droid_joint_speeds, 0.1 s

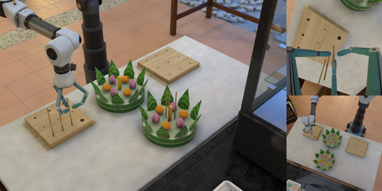R joints 69 62 -80 79 80 -78 16, 594 -529 100, 3 -1 -100, 100 2 3, 22, tips 0 -18 168, 15 9 168, -15 8 168. Torso joints 459. Base. Camera 1621 -1030 1056, -59 52 -62, 66 75 -1

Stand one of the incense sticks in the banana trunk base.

[0.00, 0.00, 0.00, 0.00, 0.00, 0.00, 0.00, 0.91, 0.000, 0.026, 0.000, -0.021, -0.015, -0.001, 0.034, -0.016, -0.001, 0.000, 0.000, 0.000, 0.00]
